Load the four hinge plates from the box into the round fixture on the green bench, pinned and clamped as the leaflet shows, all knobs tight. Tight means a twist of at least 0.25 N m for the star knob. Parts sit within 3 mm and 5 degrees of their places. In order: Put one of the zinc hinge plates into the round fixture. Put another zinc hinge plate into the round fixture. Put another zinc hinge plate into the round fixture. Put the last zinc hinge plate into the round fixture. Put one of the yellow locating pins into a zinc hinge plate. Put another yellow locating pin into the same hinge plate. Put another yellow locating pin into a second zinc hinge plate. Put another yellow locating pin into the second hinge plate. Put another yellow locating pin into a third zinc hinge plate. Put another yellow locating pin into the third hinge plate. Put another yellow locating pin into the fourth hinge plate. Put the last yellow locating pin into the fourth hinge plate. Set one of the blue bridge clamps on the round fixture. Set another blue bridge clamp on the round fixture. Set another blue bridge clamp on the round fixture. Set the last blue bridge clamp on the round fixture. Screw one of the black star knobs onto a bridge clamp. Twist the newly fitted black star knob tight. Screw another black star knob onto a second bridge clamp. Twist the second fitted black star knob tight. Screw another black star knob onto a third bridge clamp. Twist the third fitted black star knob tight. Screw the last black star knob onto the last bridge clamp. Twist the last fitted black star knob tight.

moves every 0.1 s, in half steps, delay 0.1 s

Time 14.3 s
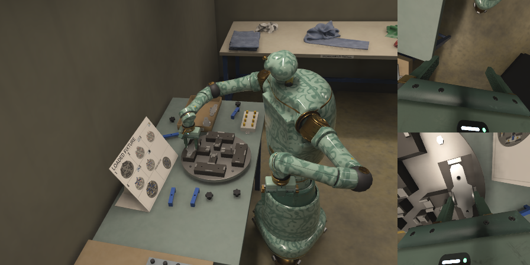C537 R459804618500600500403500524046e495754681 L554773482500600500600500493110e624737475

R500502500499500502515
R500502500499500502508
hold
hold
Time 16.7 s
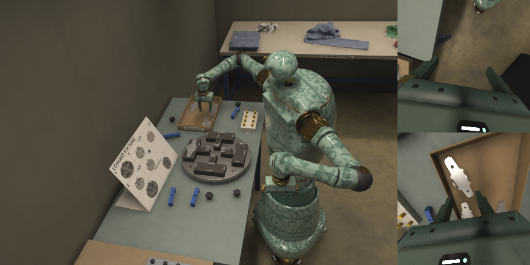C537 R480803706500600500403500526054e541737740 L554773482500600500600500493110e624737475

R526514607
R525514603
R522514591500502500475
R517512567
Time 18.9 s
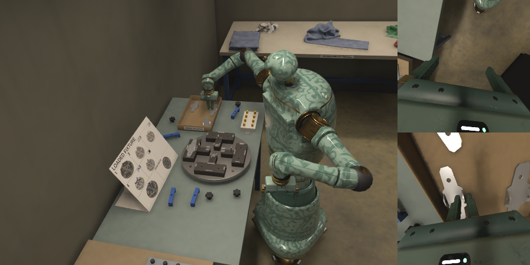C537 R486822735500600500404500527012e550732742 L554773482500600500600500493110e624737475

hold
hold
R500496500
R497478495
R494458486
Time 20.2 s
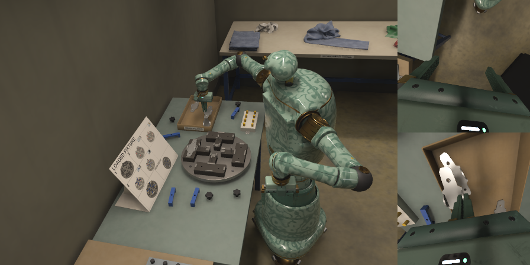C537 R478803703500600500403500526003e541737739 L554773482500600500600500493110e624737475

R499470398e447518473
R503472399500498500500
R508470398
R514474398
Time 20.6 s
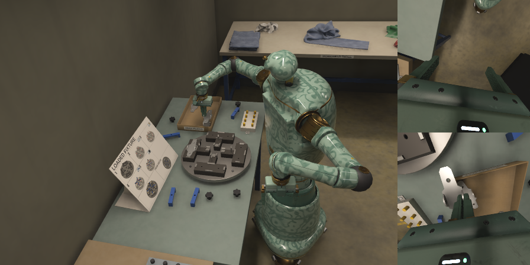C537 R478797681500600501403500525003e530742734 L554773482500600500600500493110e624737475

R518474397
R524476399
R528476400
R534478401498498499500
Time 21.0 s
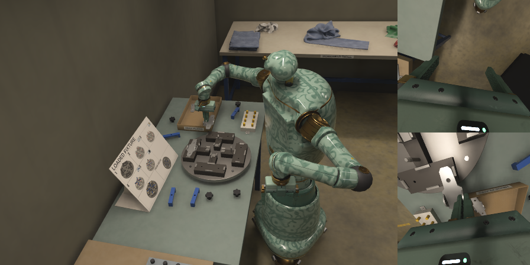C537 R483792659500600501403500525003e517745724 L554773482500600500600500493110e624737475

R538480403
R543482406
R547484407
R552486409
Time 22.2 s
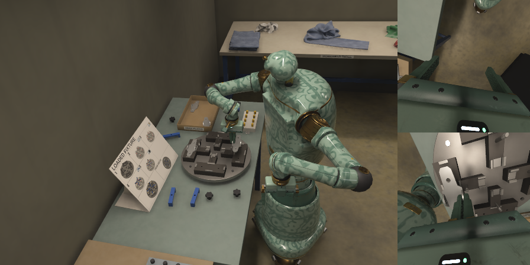C537 R518791605500600501403500524003e493751673 L554773482500600500600500493110e624737475

R510520494
R504506499500500500500
hold
hold
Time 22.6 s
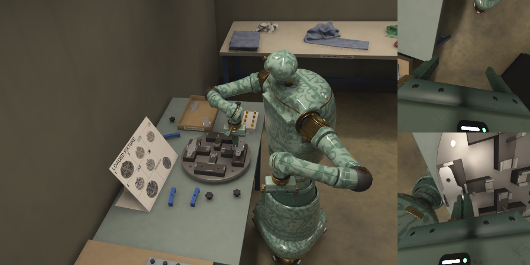C537 R520795603500600500403500524003e494754670 L554773482500600500600500493110e624737475

R499512502
R501528504499500502500
R501536504
R501536504
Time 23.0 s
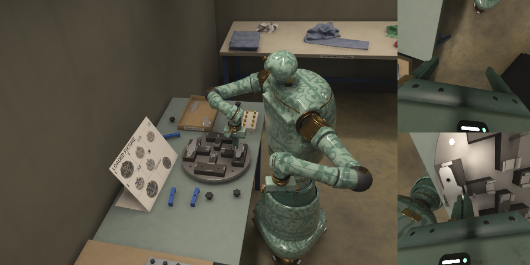C537 R520799604499600500403499524003e494755670 L554773482500600500600500493110e624737475

R501530504e503504505
R501524502e501496502
R502512501
R502504501500500500500
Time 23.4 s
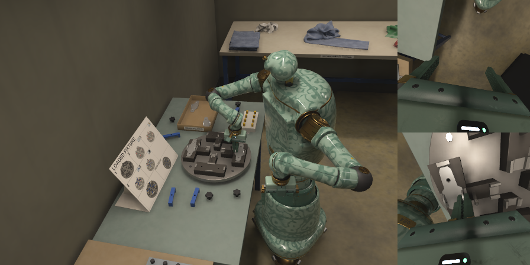C537 R519805604499600500403499524003e495757671 L554773482500600500600500493110e624737475

hold
hold
R500500500499500502514
R500500500499500502511
hold
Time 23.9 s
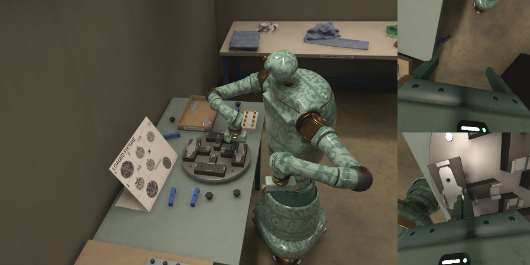C537 R519805604499600501403499524011e495757671 L554773482500600500600500493110e624737475

hold
R499486502
R499460502
R493444519
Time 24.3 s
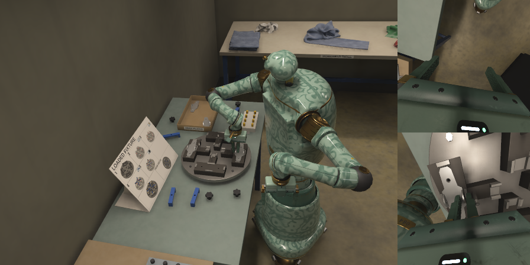C537 R520804604498600501403498524013e495757671 L554773482500600500600500493110e624737475

R482446551
R470462579501500498515
R460476599
R460492605
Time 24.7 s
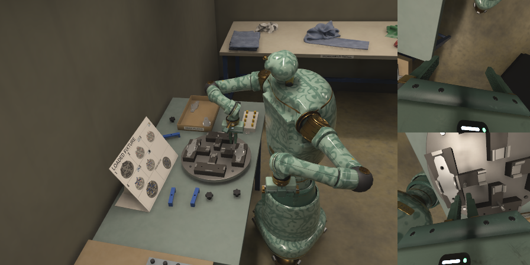C537 R516794613499600500403499524022e494749682 L554773482500600500600500493110e624737475

R463498604
R463500604
R462502606
R462504606500502500500
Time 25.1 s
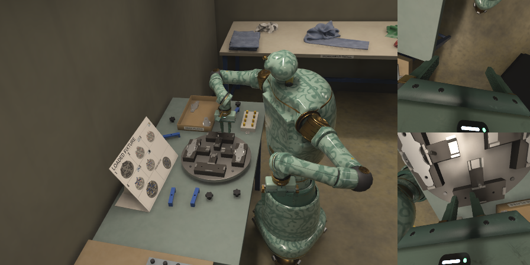C537 R507793636499600500403499524029e504745708 L554773482500600500600500493110e624737475

R462506606
R462506606
R463508604
R463508604
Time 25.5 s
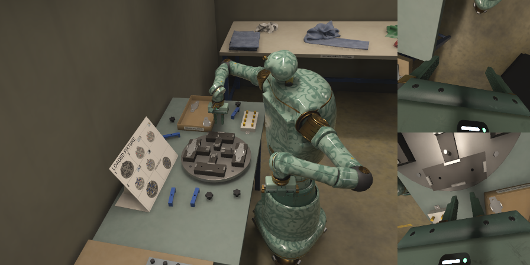C537 R499794658499600500403499525029e521741728 L554773482500600500600500493110e624737475

R463508604
R461508603
R461510603
R463510604
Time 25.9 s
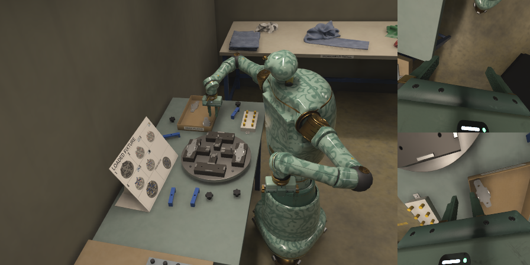C537 R491796681499600500403500525029e536737737 L554773482500600500600500493110e624737475

R463512604502500499500
R463512604
R461512603
R461514603
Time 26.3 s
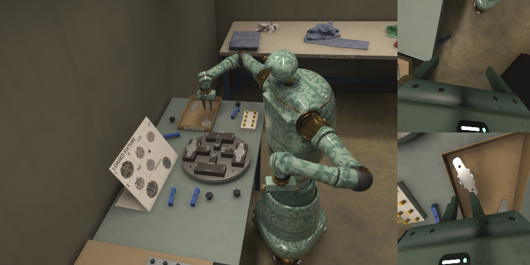C537 R482799703500600500403500524029e544735741 L554773482500600500600500493110e624737475

R463514602
R463516602
R461516601
R462520599
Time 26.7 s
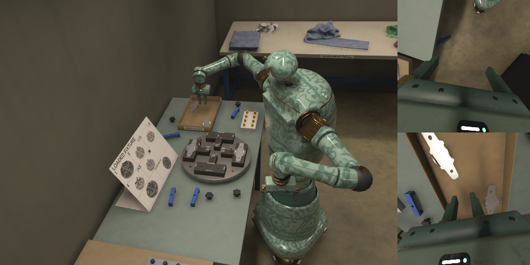C537 R474802725500600500403500525029e544735741 L554773482500600500600500493110e624737475

R463522596
R470522579
R479522552
R488516528
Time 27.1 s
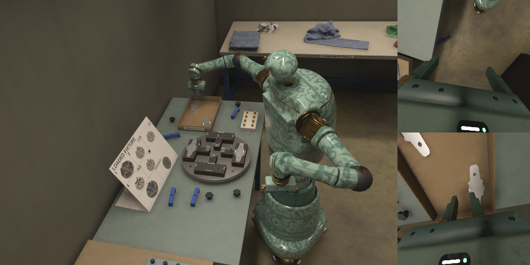C537 R467806746500600499403500525029e538738738 L554773482500600500600500493110e624737475

R493508509
hold
hold
hold
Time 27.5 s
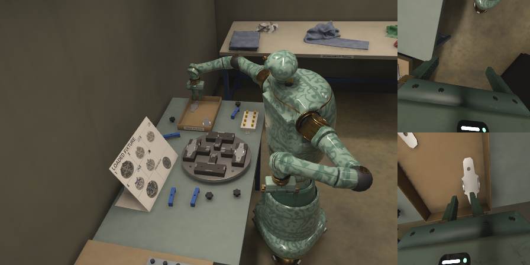C537 R465808749500600500403500525029e535740737 L554773482500600500600500493110e624737475

hold
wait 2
R498498499
hold
hold
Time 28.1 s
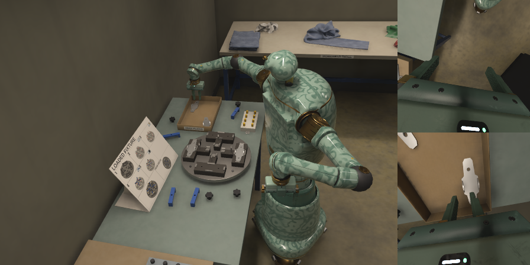C537 R465808749500600500403500525029e535740737 L554773482500600500600500493110e624737475

hold
R499514496500506500486
R498532491500508500500
R498544493501506498500
R501546498500504500500
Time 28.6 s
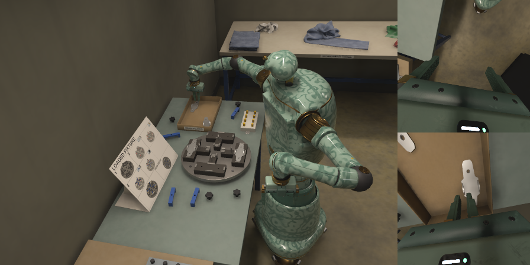C537 R464812748500600500404500528015e534741736 L554773482500600500600500493110e624737475

R501540498
R502530501
R502516501
hold
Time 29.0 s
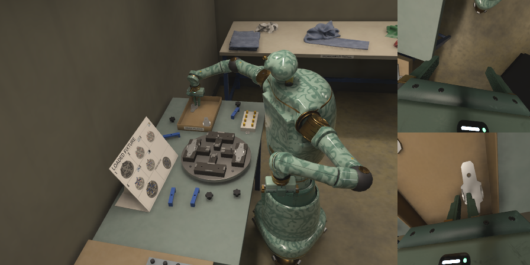C537 R464821748500600500404500530015e532744735 L554773482500600500600500493110e624737475

R500500500
R500500500500500500486
hold
hold
hold
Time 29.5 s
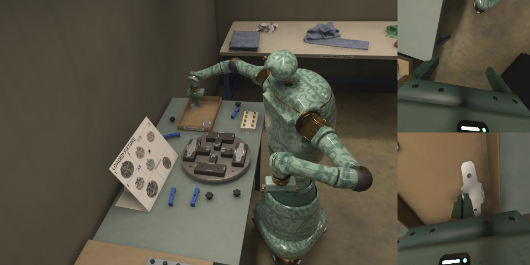C537 R464821748500600500404500530003e532744735 L554773482500600500600500493110e624737475

R501496498
R502480492500502500500
R502462478500506500500
R505456445500512500500
R510460413500518500500
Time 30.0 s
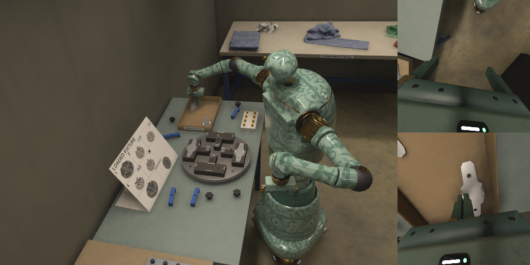C537 R464818745500600500405500531003e534742736 L554773482500600500600500493110e624737475

R510466399500522500500
R511470395498524499500
R511472393498524499500
R511472393500524500500
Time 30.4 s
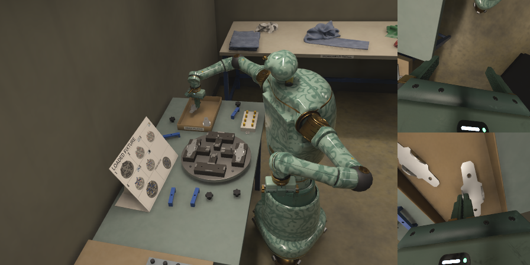C537 R466810726500600500411500545003e536740737 L554773482500600500600500493110e624737475

R511472393500526500500
R509472393498526499500e473500486
R509474393498526499500e467500483
R509474394500526500500
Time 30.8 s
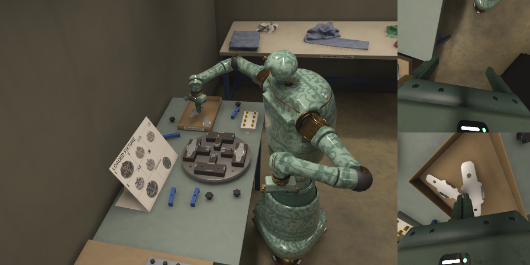C537 R469804703500600500421500562003e533740736 L554773482500600500600500493110e624737475

R511476395500528500500
R511476393499528502500
R511478393498528499500
R511478395498528499500
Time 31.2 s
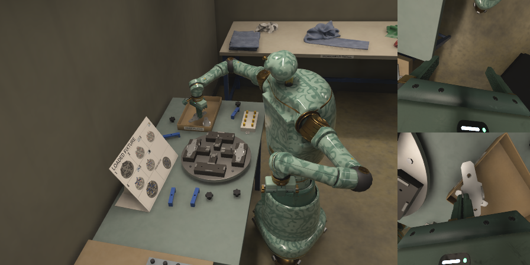C537 R471799680500600500436500577003e524742730 L554773482500600500600500493110e624737475

R511478393500528500500
R511478393500528500500
R511480393499530502500
R511480395499530502500
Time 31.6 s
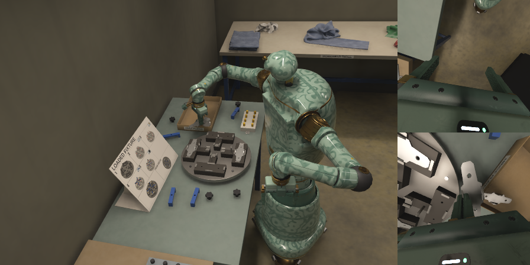C537 R474794657501600500453500588003e512744718 L554773482500600500600500493110e624737475

R511482395500528500500
R511482393500528500500
R511484393499528502500
R511484393499526502500
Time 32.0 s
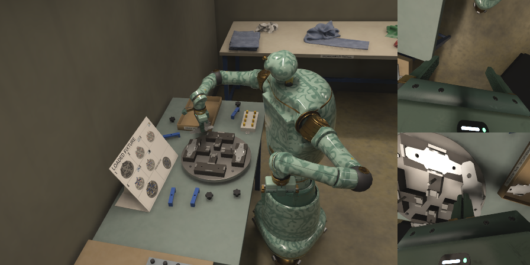C537 R476791634501600500474500597003e500746701 L554773482500600499600500493110e624737475

R511486393500526500500
R511488393500526500500
R513492394499526502500
R513494394499526502500
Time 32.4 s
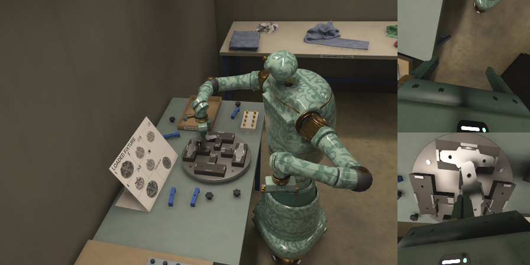C537 R478788611501600500494500600003e493746680 L554773482500600500600500493110e624737475

R511498395499524502500
R511502395498522501500e505492402
R510514399498520501500
R509524409499520502500
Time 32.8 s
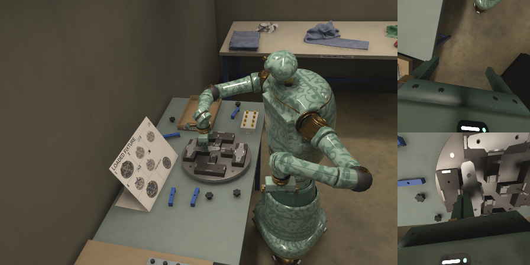C537 R481788587501600500513500599003e493746658 L554773482500600500600500493110e624737475

R507532438499516502500e515504440
R503532468498510501500
R500520492
R499506502
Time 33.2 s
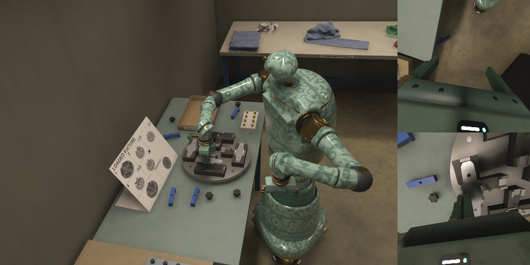C537 R482794573500600500524500597003e496747644 L554773482500600500600500493110e624737475

hold
hold
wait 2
R501498502
R501498502
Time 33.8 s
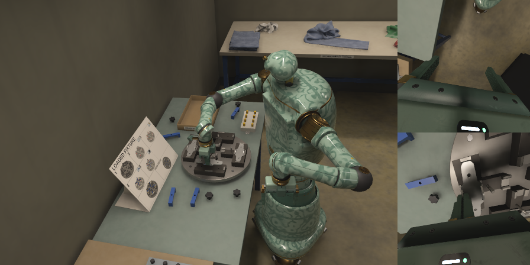C537 R482795573500600499524500597003e496747644 L554773482500600500600500493110e624737475

hold
hold
R502512501
R504524501
R502530501
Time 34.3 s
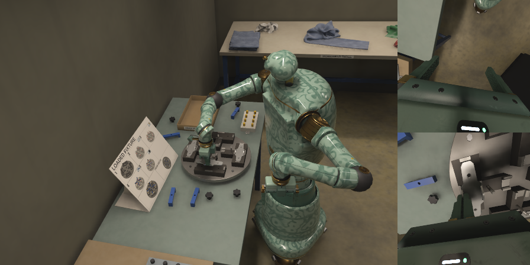C537 R483797573500600500525500597003e496748644 L554773482500600500600500493110e624737475

R502530501
R502528501
R502522501
R502512501
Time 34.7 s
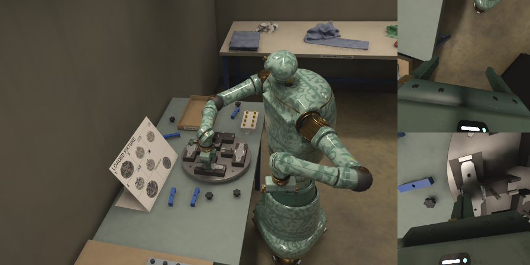C537 R483803573500600499524500597003e497752644 L554773482500600500600500493110e624737475

hold
hold
R501500502500500500515
R501500502500500500511
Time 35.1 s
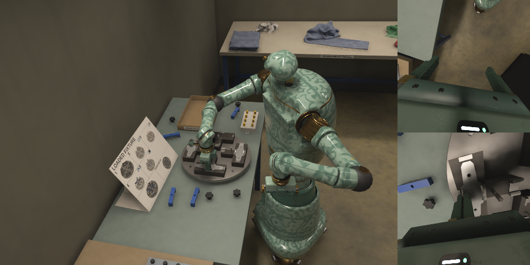C537 R483804573500600499525501597003e497753644 L554773482500600500600500493110e624737475

hold
R500500500
R500496500
R500474500
R501448504500502500500
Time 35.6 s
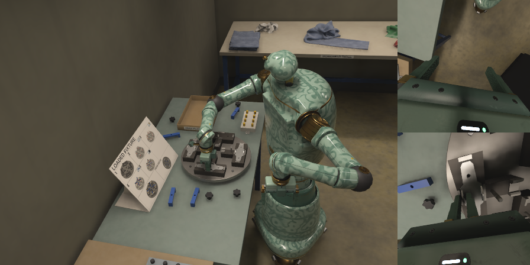C537 R483804573500600499525501597014e497753645 L554773482500600500600500493110e624737475

R499436527500510500500
R495438555500516500515
R494456581500522500500
R495478600501526498500
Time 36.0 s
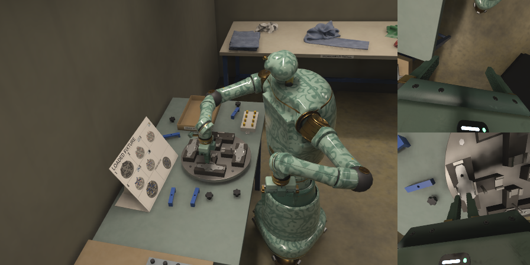C537 R482792579500600499531501595028e494747651 L554773482500600500600500493110e624737475

R495496609501530498500
R495502609502530499500e503518601
R495506609502532499500
R495510609502532499500
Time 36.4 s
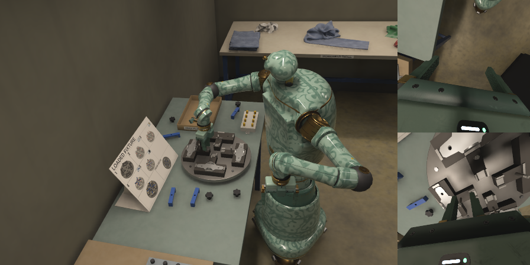C537 R481790601500600499550501587029e493748672 L554773482500600500600500493110e624737475

R495512609502532499500
R495514609502534499500
R495516609501534498500
R495516609500534500500
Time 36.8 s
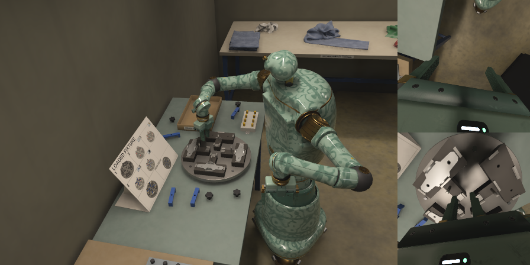C537 R479792624500600499569501572029e498751693 L554773482500600500600500493110e624737475

R495516607502534501500
R496518605502534499500
R494520604502534499500
R493520606502534501500
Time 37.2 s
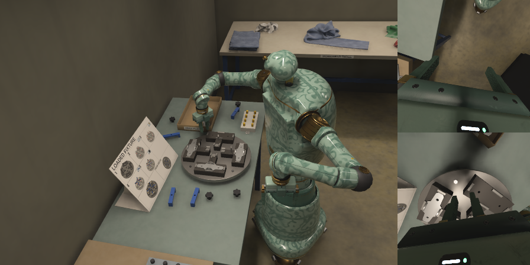C537 R478796647500600499585500552029e508752712 L554773482500600500600500493110e624737475

R495520607502532501500
R495520607502532501500
R496522605500530500500
R494522604500528500500
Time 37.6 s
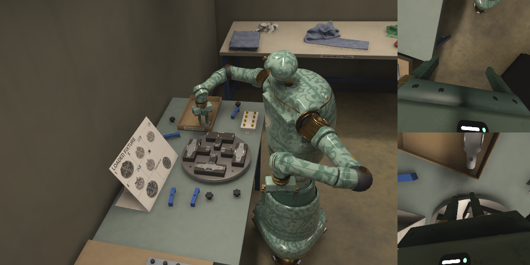C537 R477801669500600500595500530029e521750727 L554773482500600500600500493110e624737475

R495522600502526501500
R495522592502524501500
R497518570502518501500
R498512543500510500500
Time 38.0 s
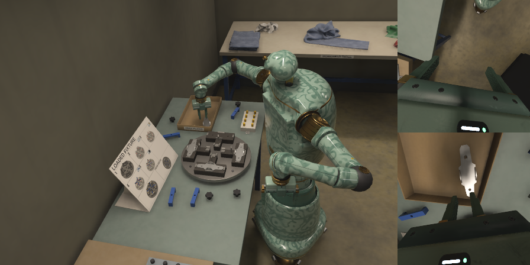C537 R475806691500600500599500510029e532744735 L554773482500600500600500493110e624737475

R500506521500504500500
R500502506
hold
hold
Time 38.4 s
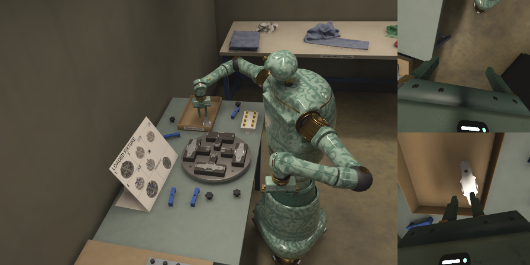C537 R475808697500600500600500505029e535743736 L554773482500600500600500493110e624737475

hold
hold
R501500498
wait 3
R510504501500500500524
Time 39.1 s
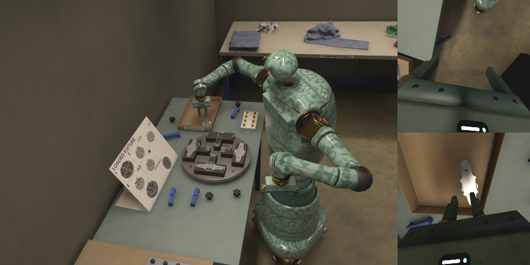C537 R475808696500600500600500506029e535743736 L554773482500600500600500493110e624737475

R518510503
R522528504
R522542504
R513544504
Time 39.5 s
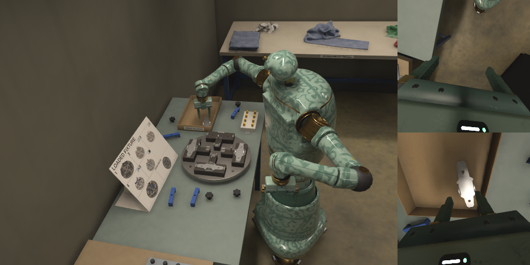C537 R478811697500600500600500506053e536742737 L554773482500600500600500493110e624737475

R504536501
R500528500
R502522501
R502514501
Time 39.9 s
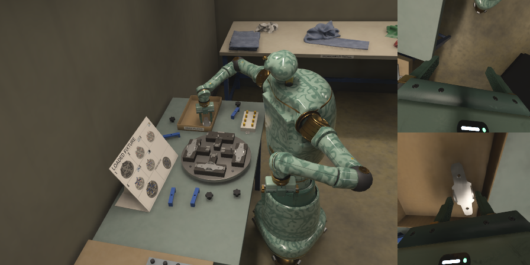C537 R479819697500600500600500506053e536744737 L554773482500600500600500493110e624737475

hold
hold
R500498500500500500460
R500498500500500500460
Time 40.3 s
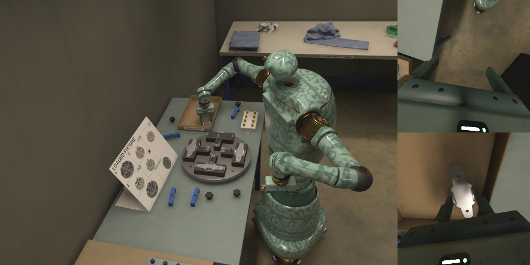C537 R479821697500600500600500506053e536745737 L554773482500600500600500493110e624737475

R500500500500500500460
R500500500500500500490
R500496500500500500490
R500478500500496500490
R500454500500490500500
